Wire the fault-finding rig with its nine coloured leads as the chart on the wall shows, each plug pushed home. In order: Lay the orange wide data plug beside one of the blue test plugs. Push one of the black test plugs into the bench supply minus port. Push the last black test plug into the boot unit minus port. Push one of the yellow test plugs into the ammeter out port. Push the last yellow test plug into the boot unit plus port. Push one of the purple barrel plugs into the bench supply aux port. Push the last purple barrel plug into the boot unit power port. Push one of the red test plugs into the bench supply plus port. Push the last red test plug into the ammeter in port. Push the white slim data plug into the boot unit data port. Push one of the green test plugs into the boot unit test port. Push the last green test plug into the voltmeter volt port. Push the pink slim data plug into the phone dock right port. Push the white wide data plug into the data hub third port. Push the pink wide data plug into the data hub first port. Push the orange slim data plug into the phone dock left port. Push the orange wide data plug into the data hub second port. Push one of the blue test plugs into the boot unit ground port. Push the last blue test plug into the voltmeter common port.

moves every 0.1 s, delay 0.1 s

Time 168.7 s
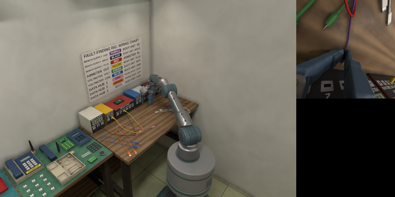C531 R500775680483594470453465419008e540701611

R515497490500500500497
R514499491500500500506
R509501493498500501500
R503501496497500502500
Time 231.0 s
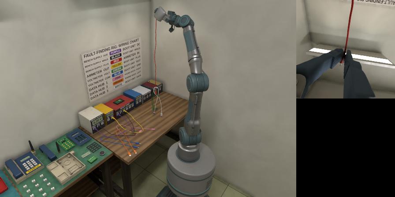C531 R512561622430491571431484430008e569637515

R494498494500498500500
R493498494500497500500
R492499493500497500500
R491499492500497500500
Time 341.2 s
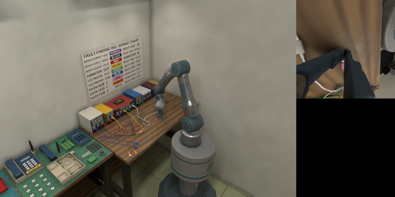C531 R525776621506593463517462409007e556646592

R512500522501474500500
R511500519501472500500
R510500515501474500500
R506500509500484499500
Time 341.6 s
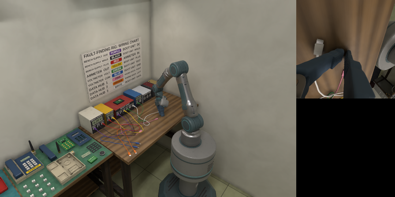C531 R530776630518593468548463420007e554648595

R503500503500494499500
hold
hold
R501485498501503500525
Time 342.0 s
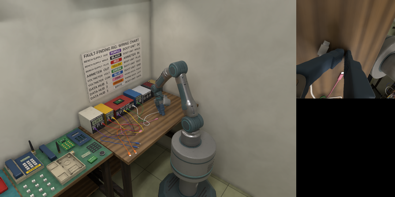C531 R531776632524593471559463428007e553649596

R500472498502508499500
R498470496504521498500
R495477495504534496500
R494484494504540494500
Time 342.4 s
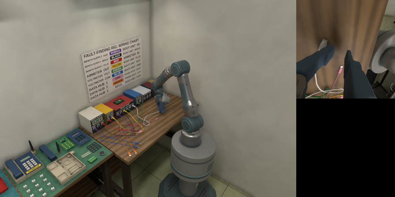C531 R531767632520593471547464419032e557646591

R493489494504541493500
R493492492503541493500
R493493492502541493500
R492495491501540493500
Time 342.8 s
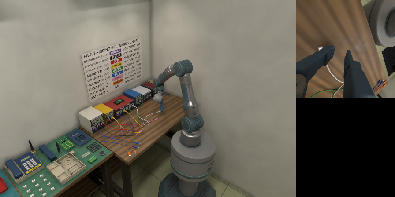C531 R528762629509594467481469407032e561643587

R492496491499540493500
R491496491498540493500
R491495491497540493500
R491495491496540493500
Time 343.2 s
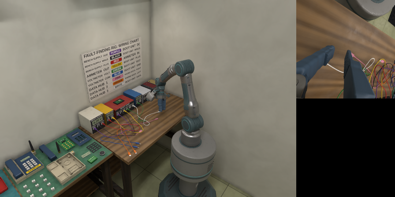C531 R524761626500593463434472430032e562643585

R491496492495540494500
R491497492495540495500
R491497491494540496500
R491496492493540497500
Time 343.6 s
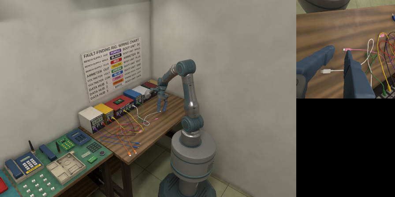C531 R520759622483591461403478489032e565641582

R490497492493540498500
R490497492493540499500
R490498492492539501500
R489501493493539502500
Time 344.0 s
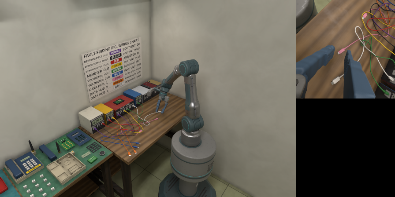C531 R516759620466588466411482542032e569640577

R489506493493537502500
R492514493495528502500
R495518496498517502500
R498513498499508501500
